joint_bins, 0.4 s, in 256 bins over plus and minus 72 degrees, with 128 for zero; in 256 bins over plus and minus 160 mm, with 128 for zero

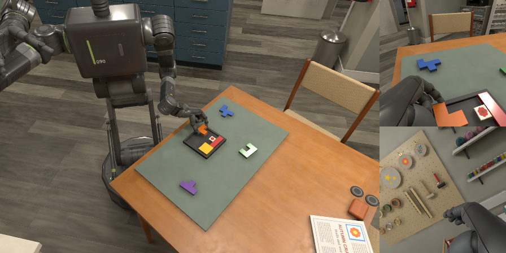R joints 87 35 -32 131 36 -105 120, 442 -135 1396, 71 64 -27, 70 -69 18, 96, tips 15 -12 123, 21 106 124, 4 106 125, -13 107 122, -28 104 102. L joints -27 4 -5 127 -49 -101 137, 210 369 783, 44 36 -82, 61 -79 -1, 30, tips 15 -16 124, 14 -77 126, 6 -45 63, -10 -42 56, -22 -42 51. Torso joints 326. Base. Camera 1045 156 1751, -66 12 -74, 18 98 0

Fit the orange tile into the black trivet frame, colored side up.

128 128 128 128 128 128 128 255 128 128 128 128 128 128 128 128 128 128 128 128 128 128 128 127 128 127 127 126 130 131 73 127 140 130 127 116 130 128 128 128 128 128 128 128 128 128 128 128 128 128
